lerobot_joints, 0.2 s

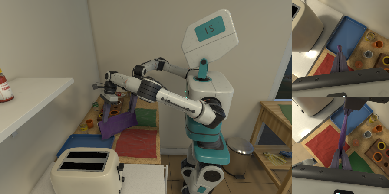R joints 105 15 -87 91 96 -81 31, 482 42 191, 21 23 -95, 72 -69 0, 9. L joints 118 14 -118 66 -75 85 -89, 608 167 193, 21 23 -95, 72 -69 0, 2. Torso joints 395. Base. Camera 223 890 729, 17 -88 -45, -98 -17 -3
{"right_j1.pos": 105.0, "right_j2.pos": 15.1, "right_j3.pos": -87.2, "right_j4.pos": 91.4, "right_j5.pos": 95.6, "right_j6.pos": -80.7, "right_j7.pos": 31.4, "right_grip.pos": 7, "left_j1.pos": 118.5, "left_j2.pos": 14.3, "left_j3.pos": -118.1, "left_j4.pos": 66.0, "left_j5.pos": -74.8, "left_j6.pos": 84.8, "left_j7.pos": -89.1, "left_grip.pos": 1, "t1.pos": 394.8, "forward.pos": 0.0, "left.pos": 0.0, "turn_left.pos": 0.0}

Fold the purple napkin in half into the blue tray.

{"right_j1.pos": 104.7, "right_j2.pos": 13.7, "right_j3.pos": -86.9, "right_j4.pos": 89.5, "right_j5.pos": 95.4, "right_j6.pos": -80.1, "right_j7.pos": 33.1, "right_grip.pos": 4, "left_j1.pos": 118.3, "left_j2.pos": 14.6, "left_j3.pos": -118.3, "left_j4.pos": 65.5, "left_j5.pos": -76.0, "left_j6.pos": 84.0, "left_j7.pos": -91.4, "left_grip.pos": 0, "t1.pos": 394.8, "forward.pos": -0.3, "left.pos": 0.0, "turn_left.pos": 0.0}
